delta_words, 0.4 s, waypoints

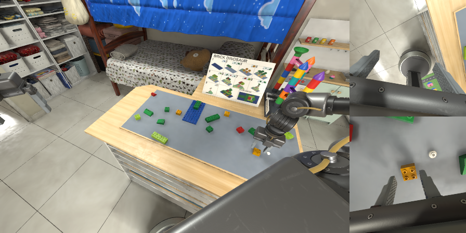R 428 597 357, 0 100 0, 87 0 -49, 47. L -469 292 294, 0 100 0, 90 0 44, 110. Base. Head -26 46. Camera 652, 0 72 70, 100 0 0

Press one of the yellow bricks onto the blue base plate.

R right 2 down 26 near 3 tipaway 0 L right 0 B500500500
